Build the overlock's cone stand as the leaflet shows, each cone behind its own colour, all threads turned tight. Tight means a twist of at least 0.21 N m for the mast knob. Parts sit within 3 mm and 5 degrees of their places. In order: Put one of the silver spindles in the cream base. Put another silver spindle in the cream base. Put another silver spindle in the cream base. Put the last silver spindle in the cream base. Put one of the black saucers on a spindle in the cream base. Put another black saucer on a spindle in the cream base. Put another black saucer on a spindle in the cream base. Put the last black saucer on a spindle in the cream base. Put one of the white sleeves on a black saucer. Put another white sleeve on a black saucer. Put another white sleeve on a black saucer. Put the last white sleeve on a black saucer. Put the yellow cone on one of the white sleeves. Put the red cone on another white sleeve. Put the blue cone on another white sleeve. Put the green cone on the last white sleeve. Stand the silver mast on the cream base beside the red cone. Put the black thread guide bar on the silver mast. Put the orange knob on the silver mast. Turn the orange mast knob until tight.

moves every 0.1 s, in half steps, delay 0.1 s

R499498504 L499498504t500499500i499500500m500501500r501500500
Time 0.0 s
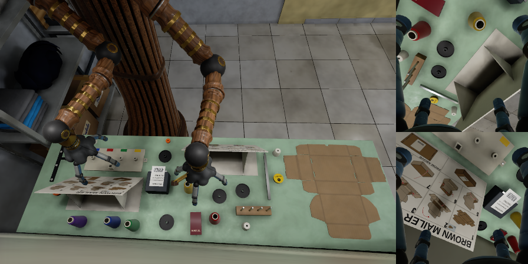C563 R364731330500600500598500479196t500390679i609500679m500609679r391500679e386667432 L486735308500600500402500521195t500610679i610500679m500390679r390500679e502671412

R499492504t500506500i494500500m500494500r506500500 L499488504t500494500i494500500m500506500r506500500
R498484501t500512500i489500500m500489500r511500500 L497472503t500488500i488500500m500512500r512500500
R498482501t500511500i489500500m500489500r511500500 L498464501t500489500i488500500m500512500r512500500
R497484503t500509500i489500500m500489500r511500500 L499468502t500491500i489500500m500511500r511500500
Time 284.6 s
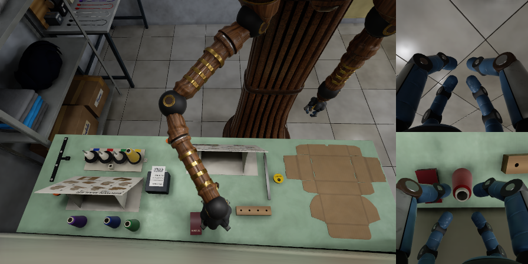C563 R503771272500600501567501426057t500462679i538500679m500539678r461500679e463671364 L716891490500600500400500506029t500524678i525500679m500475679r475500679e668747436

R501548503
R501542503
R501534503e513514495
R502516501
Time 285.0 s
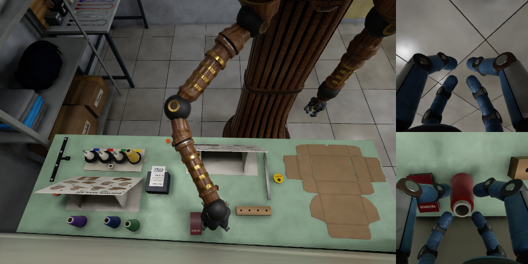C563 R503783272500600501567501426057t500462679i538500679m500539678r461500679e467678363 L716891490500600500400500506029t500524678i525500679m500475679r475500679e668747436

R502502501
R501498503
hold
Rt500503500i498500500m500498500r502500500
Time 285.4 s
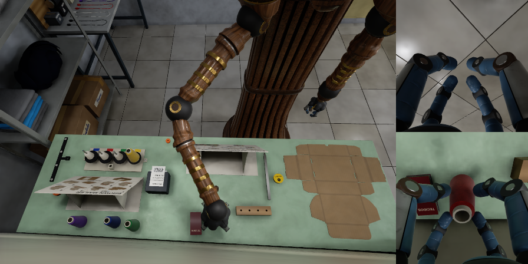C563 R503785272500600501567501426057t500462679i538500679m500539678r461500679e467678363 L716891490500600500400500506029t500524678i525500679m500475679r475500679e668746436

Rt500509500i492500500m500493500r508500500
Rt500512500i488500500m500489500r512500500
Rt500506500m500489500
Rt500504500i495500500m500495500r505500500
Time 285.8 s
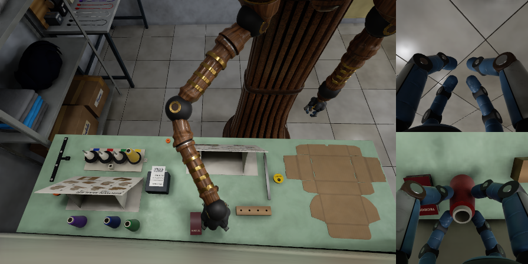C563 R503785272500600501567501426041t500471679i531500679m500531679r469500679e467678363 L716891490500600500400500506029t500524678i525500679m500475679r475500679e668746436

Rt500502499i498500499m500499499r501500499
Rt500510495i489500494m500491495r511500494
Rt500516492i480500489m500481490r520500489
R502494501t500517492i477500488m500478489r522500489
R501472503t500519491i474500486m500474486r526499486
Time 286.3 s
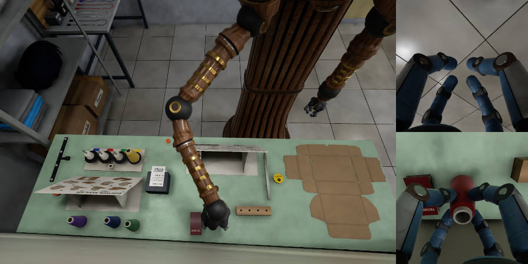C563 R503785272500600501567501426036t500474678i528500678m500529678r472500678e468678363 L716891490500600500400500506029t500524678i525500679m500475679r475500679e668746436

R501446503t500519490i472499485m500472485r527499485
R498420504i473499485m500473485e477460503
R493404512t500517490i474499486m500475486r525499486e468450508
R476408531t500517491i476499487m500476487r524499487e455454528
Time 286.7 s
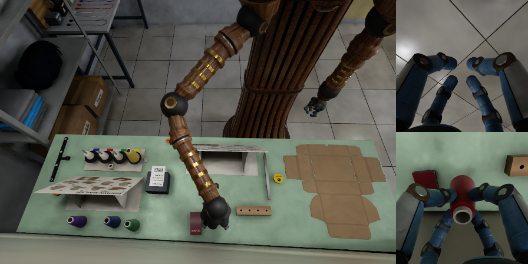C563 R502769273499600500567500426035t500474678i527500678m500529678r473501678e462670365 L716891490500600500400500506029t500524678i525500679m500475679r475500679e668746436

R458424551e446462548
R438444567e443472565
R429460574e444476574
R426468575e448480578
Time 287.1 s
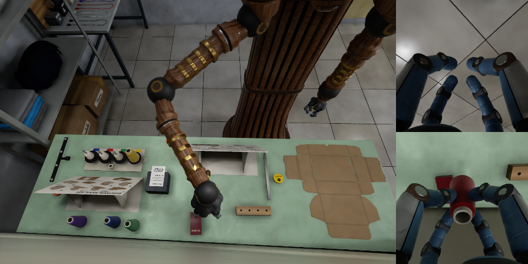C563 R489756287500600500567500426035t500474678i528500678m500529678r473501678e448663380 L716891490500600500400500506029t500524678i525500679m500475679r475500679e668747436

R425468572e453478578
R425468572e457474577
R425468572
R425466572
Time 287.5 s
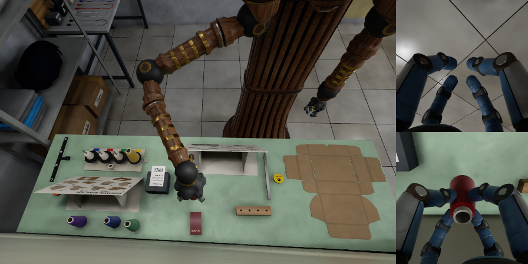C563 R472749302500600500567500426035t500474678i528500678m500529678r473501678e438658399 L716891490500600500400500506029t500524678i525500679m500475679r475500679e668747436

R428468573t500516491r523499488
R432468575e475474583
R433468578e478472584
R435470583e483476589
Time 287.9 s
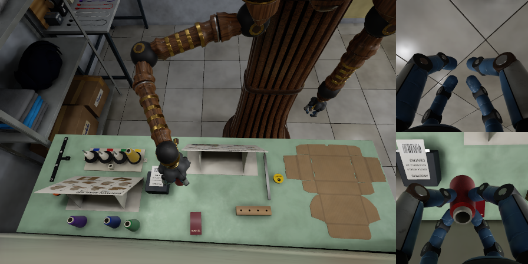C563 R458743316500600500567500426035t500474678i528500678m500529678r473500678e434654413 L716891490500600500400500506029t500524678i525500679m500475679r475500679e668747436

R440474587t500518491i475499486m500475486r525499487e487476588
R449482591e492480593
R456490596e498488593
R465496596e503490593
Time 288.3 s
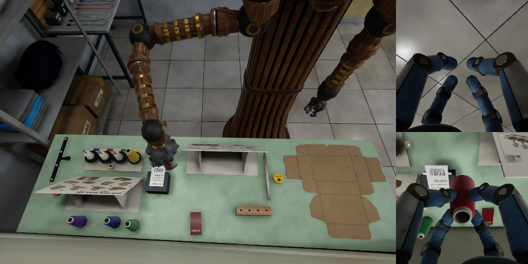C563 R444739339500600500567500426035t500474678i528500678m500528678r473500678e431648440 L716891490500600500400500506029t500524678i525500679m500475679r475500679e668747436

R474500589e507492584
R483502569t500517491i476500487m501476487r523500487e508496567
R491500546e507496540
R497500521t500515492i477500488m500477489r521500489
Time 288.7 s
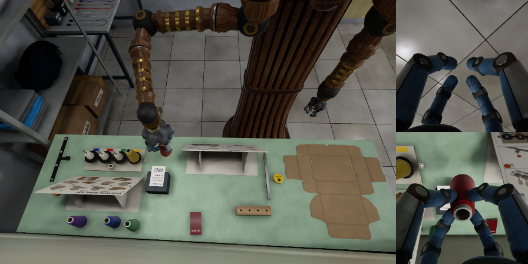C563 R439739354500600500567500426034t500475678i527500678m500528677r474500678e432647455 L716891490500600500400500506029t500524678i525500679m500475679r475500679e668747436

R502498505i478500488m500478488
hold
R502498501r520500489
hold
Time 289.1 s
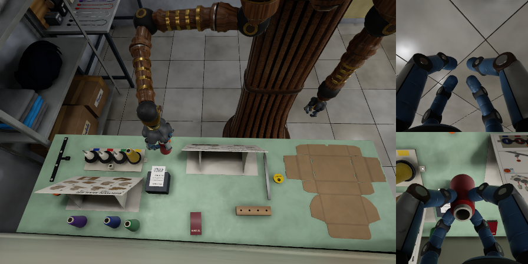C563 R439740355500600500567500426034t500475678i527500678m500528678r474500678e432647456 L716891490500600500400500506029t500524678i525500679m500475679r475500679e668746436

B500496500
B500489500
B501481500
B501473500
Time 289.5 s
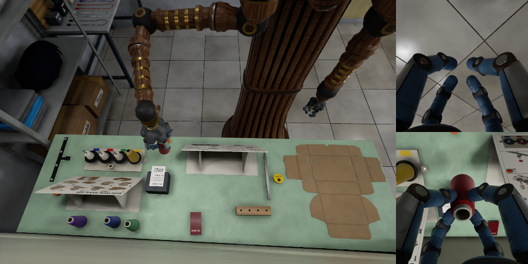C563 R435739355499600501567501426034t500475678i527500678m500528678r474500678e428647456 L712892490500600500400500506029t500524678i525500679m500475679r475500679e663746436

B501466501
B501460501
B501455500
B501450500
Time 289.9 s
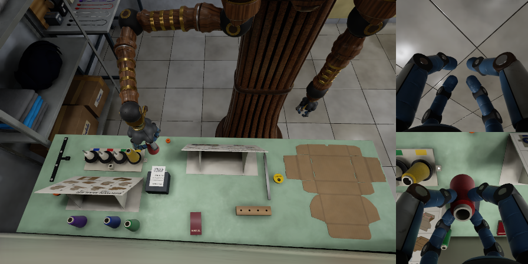C563 R417740355500600501567501426034t500475678i527500678m500528678r474500678e410647456 L694891491500600500400500506029t500524678i525500679m500475679r475500679e646746437

B501446500
B501444500
B501442501
B501441501
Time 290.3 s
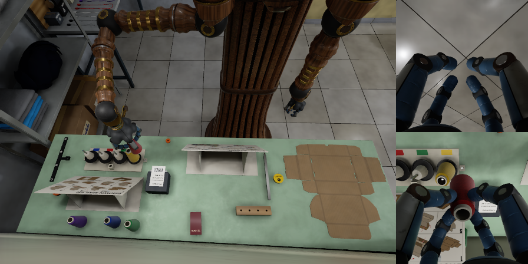C563 R396740356500600501567501426034t500475678i527500678m500528678r474500678e392647457 L672891492500600500400500505029t500524678i525500679m500475679r475500679e628746438

B501442500
Ri478501488m500479489r520501489 B501444500
B502446500
B502450500
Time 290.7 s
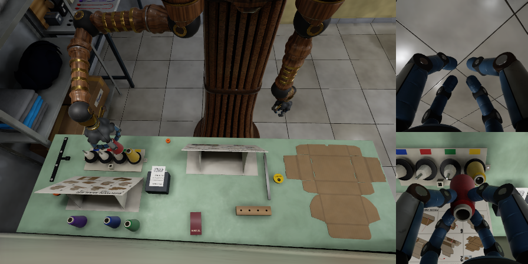C563 R367740357500600501567500426034t500475678i527500678m500528678r474500678e360647458 L644891493500600500400500505029t500524678i525500679m500475679r475500679e596746439

B501454500
B500460501
B501466501
B501473500
